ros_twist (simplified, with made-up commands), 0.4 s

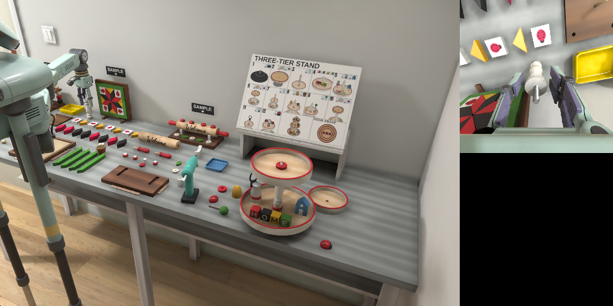R 824 370 92, 1 0 -100, 20 98 0, 50. Base. Camera -504 -1063 816, 79 36 -49, 42 -91 1

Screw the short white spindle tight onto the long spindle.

twist: {linear: {x: 0.000, y: 0.000, z: -0.003}, angular: {x: 0.00, y: 0.00, z: 0.00}}
gripper: {position: 0.025}
cmd_vel: {linear: {x: 0.000, y: 0.000}, angular: {z: 0.000}}
